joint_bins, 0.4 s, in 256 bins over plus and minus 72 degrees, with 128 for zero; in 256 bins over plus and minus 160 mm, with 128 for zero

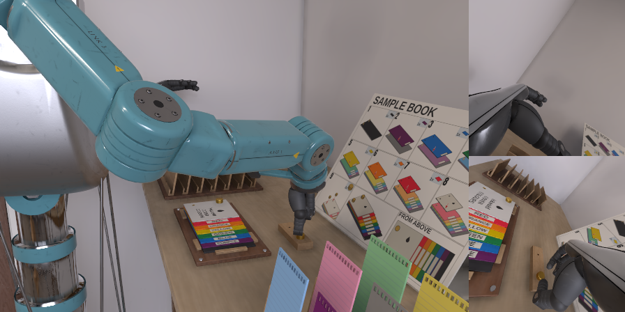R joints 37 42 -48 81 76 -52 -40, 488 -230 32, 0 0 -100, 54 84 0, 14, tips 17 26 106, 17 67 108, 7 44 74. L joints -43 43 12 121 18 26 93, 347 293 241, 54 -84 -6, -80 -49 -34, 96, tips 15 12 123, 21 -106 124, 4 -106 125. Torso joints 417. Base. Camera 151 -943 384, 27 93 -25, 96 -28 -1

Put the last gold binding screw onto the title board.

127 125 127 122 128 131 124 38 128 128 128 128 128 128 128 128 128 128 128 128 128 128 128 128 255 128 128 128 128 128 128 128 128 128 128 128 128 128
